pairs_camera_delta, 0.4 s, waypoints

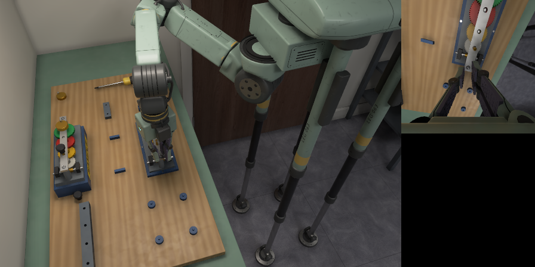R -106 53 886, 0 67 74, 86 -38 34, 15. Base. Camera 791, 1 -67 -74

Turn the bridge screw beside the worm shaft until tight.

position x=-5 y=-49 z=-22 rotation rx=+0.0 ry=-0.2 rz=-0.2 | base forward=+0 left=+0 turn_left=+0.0
